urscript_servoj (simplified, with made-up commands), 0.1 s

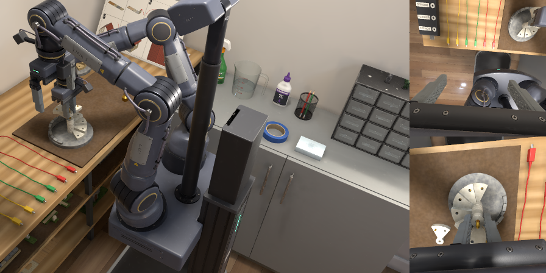R joints -40 37 -10 86 -12 68 -145, 451 -1 973, 0 0 -100, -1 100 0, 22. L joints -111 22 -114 75 0 113 -5, 302 219 1246, 0 0 -100, 0 -100 0, 110. Torso joints 463. Base. Camera -359 936 1983, 24 -71 -66, -89 -43 14
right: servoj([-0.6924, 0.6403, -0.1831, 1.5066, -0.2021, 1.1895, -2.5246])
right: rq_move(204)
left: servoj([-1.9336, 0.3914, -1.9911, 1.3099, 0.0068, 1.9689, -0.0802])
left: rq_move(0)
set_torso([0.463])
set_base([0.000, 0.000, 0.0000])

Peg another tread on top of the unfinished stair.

right: servoj([-0.6833, 0.6531, -0.1824, 1.5254, -0.2052, 1.1554, -2.5202])
right: rq_move(255)
left: servoj([-1.9325, 0.3911, -1.9898, 1.3097, 0.0067, 1.9688, -0.0799])
